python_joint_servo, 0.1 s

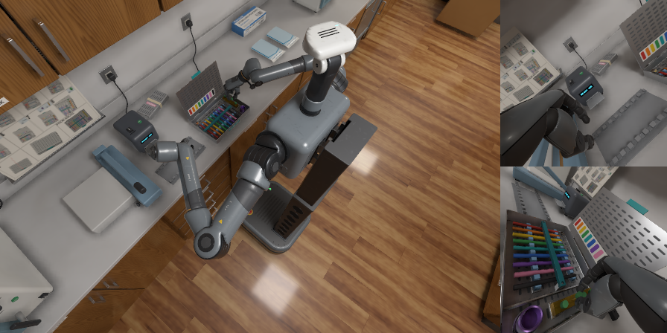R joints 32 64 -56 115 52 -41 17, 541 -146 53, 1 3 -100, 73 68 3, 0, tips 17 35 124, 25 59 125, 6 44 70, -13 41 63. L joints -26 72 13 136 49 -61 38, 457 373 173, 1 -1 -100, -100 -1 -1, 10, tips 17 -28 124, 25 -65 125, 6 -44 75, -13 -40 67. Torso joints 756. Base. Camera -122 539 1121, 26 -36 -90, -76 -65 4
right.servo_j([0.559, 1.115, -0.973, 2.006, 0.906, -0.715, 0.296])
right.gripper.move(0.000)
right.move_thumb(0.017, 0.035, 0.124)
right.move_index(0.025, 0.059, 0.125)
right.move_middle(0.006, 0.044, 0.070)
right.move_ring(-0.013, 0.041, 0.063)
left.servo_j([-0.450, 1.264, 0.222, 2.370, 0.860, -1.059, 0.665])
left.gripper.move(0.010)
left.move_thumb(0.017, -0.028, 0.124)
left.move_index(0.025, -0.065, 0.125)
left.move_middle(0.006, -0.044, 0.075)
left.move_ring(-0.013, -0.040, 0.067)
torso.move(0.756)
base.move(0.000, 0.000, 0.000)

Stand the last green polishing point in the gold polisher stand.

right.servo_j([0.535, 1.117, -0.968, 1.998, 0.904, -0.667, 0.285])
right.move_thumb(0.018, 0.039, 0.123)
right.move_index(0.025, 0.055, 0.124)
right.move_ring(-0.013, 0.041, 0.062)
left.servo_j([-0.447, 1.265, 0.219, 2.367, 0.862, -1.058, 0.665])
left.gripper.move(0.011)
left.move_thumb(0.017, -0.028, 0.123)
left.move_middle(0.006, -0.044, 0.076)
